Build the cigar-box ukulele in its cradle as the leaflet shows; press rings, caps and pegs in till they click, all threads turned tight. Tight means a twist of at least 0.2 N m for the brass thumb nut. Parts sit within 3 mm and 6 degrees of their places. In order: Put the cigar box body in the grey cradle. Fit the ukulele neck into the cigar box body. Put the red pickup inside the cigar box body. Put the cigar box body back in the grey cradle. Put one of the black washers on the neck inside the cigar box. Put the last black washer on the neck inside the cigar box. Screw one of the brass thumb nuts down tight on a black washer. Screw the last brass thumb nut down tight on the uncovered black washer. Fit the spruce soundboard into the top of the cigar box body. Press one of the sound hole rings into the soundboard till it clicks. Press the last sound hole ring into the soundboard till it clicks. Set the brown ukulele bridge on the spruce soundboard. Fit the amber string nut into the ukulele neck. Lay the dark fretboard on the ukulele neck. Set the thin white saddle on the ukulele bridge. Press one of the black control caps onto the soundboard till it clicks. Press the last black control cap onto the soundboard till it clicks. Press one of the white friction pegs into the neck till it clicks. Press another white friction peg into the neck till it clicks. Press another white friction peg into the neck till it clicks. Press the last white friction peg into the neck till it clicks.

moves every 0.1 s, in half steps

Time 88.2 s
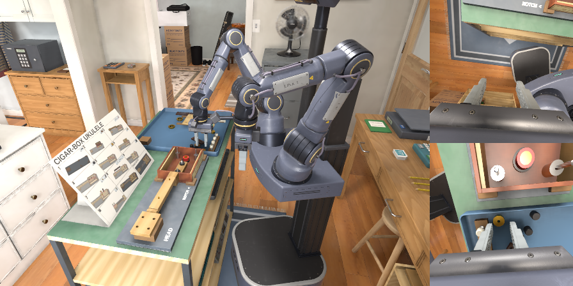C531 R483674547500600500402500521033e517560586 L521621431500600500517500599058e592548453

R499514502500500500483
R501526498500500500467
R502530497
R502526497
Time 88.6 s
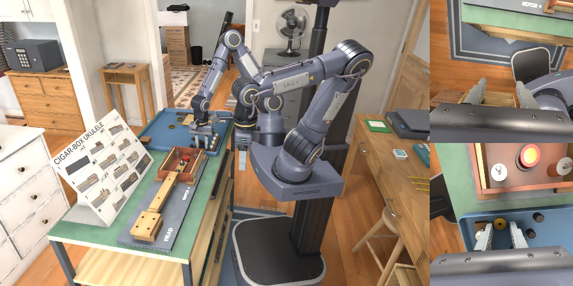C531 R483678546500600500402500521033e515561585 L521621431500600500517500599058e592548453

R500522500
R499520502
R493512503
R491510506
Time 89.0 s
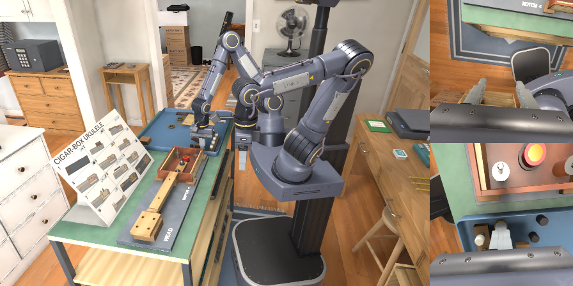C531 R484680546500600500402500521000e513562584 L521621431500600500517500599058e592548453

R487510508
R486508510
R487502508
R491496506500500500518
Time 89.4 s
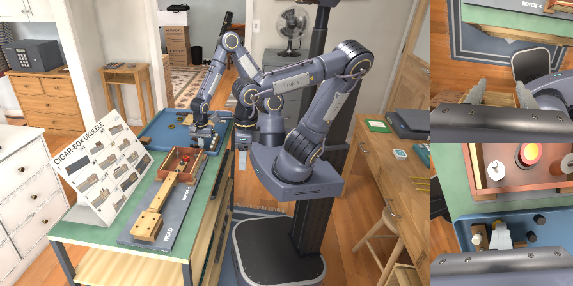C531 R482680547500600500402500521000e513563585 L521621431500600500517500599058e592548453

R496486502
R500476500500500500535
R501476498
R500480500
